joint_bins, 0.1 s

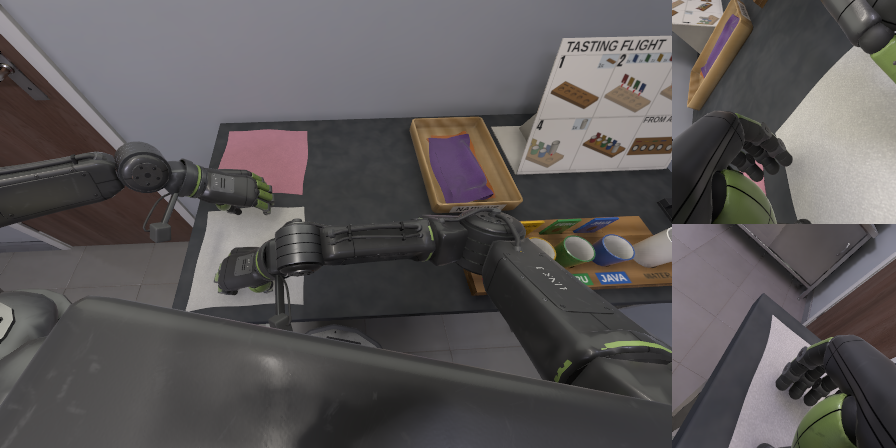R joints 57 -1 -93 109 48 -57 10, 201 213 18, 4 11 -99, -18 98 10, 49, tips 15 15 124, 21 78 125, 4 78 125, -13 79 122, -28 81 109. L joints 66 84 -88 125 92 -35 -48, 368 258 48, 26 3 -97, -24 97 -4, 49, tips 15 -15 124, 21 -78 125, 4 -79 125, -13 -80 121, -28 -81 109. Torso joints 436. Base. Head 10 60. Camera 87 15 538, 49 8 -87, 17 -98 0

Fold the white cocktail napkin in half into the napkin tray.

128 128 128 127 128 128 127 129 128 128 128 128 128 128 128 128 128 128 128 128 128 128 128 128 128 128 128 128 128 128 130 128 128 128 128 128 128 128 128 128 128 128 128 128 128 128 128 128 128 128 128 128
